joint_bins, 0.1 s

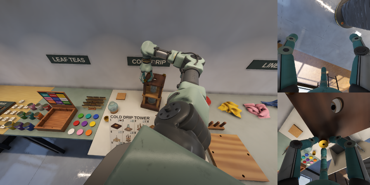R joints 45 88 -39 89 128 -117 -99, 360 -611 340, 0 0 -100, -74 67 0, 34, tips 0 -25 146, 22 13 147, -22 13 147. L joints 110 26 68 127 33 109 79, 95 538 451, 0 0 -100, 0 -100 0, 142, tips 0 82 147, 71 -41 147, -71 -41 147. Torso joints 496. Base. Head -57 43. Camera 70 -70 776, 40 -61 -69, -84 -55 0

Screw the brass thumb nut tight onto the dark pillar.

126 127 131 127 128 127 83 53 128 130 129 125 126 128 131 126 128 128 128 128 128 128 128 128 255 128 128 128 128 128 128 128 128 128 128 128 128 128 128 128
